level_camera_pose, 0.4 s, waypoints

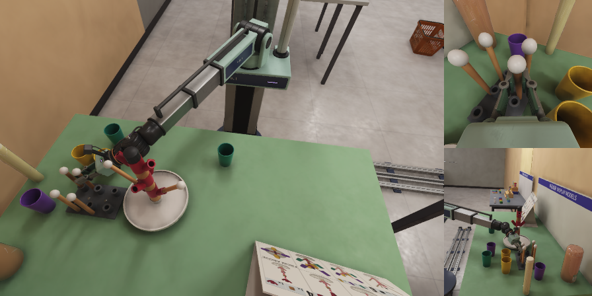R -482 699 358, -87 34 -36, -38 0 93, 12. Base. Camera 815, 2 82 58, 100 -2 0
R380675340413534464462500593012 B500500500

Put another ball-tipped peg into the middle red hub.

R380672340413534465463500593000
